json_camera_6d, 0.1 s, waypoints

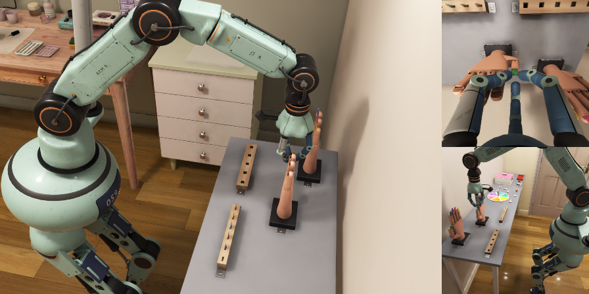R 188 22 1158, 0 76 65, 69 -47 56, 14, tips 0 -15 146, 13 7 146, -13 8 146. Base. Camera 938, 1 -77 -64
{"arm": {"position": [0.188, 0.022, 1.158], "rotation": [-0.726, -0.446, 0.524, 0.688, -0.467, 0.556], "gripper": 0.014, "thumb": [0.000, -0.015, 0.146], "index": [0.013, 0.007, 0.146], "middle": [-0.013, 0.008, 0.146]}, "base": [0.000, 0.000, 0.000]}

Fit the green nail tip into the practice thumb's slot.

{"arm": {"position": [0.188, 0.022, 1.158], "rotation": [-0.726, -0.446, 0.523, 0.687, -0.468, 0.556], "gripper": 0.009, "thumb": [0.000, -0.011, 0.146], "index": [0.010, 0.005, 0.146], "middle": [-0.009, 0.006, 0.146]}, "base": [0.000, 0.000, 0.000]}
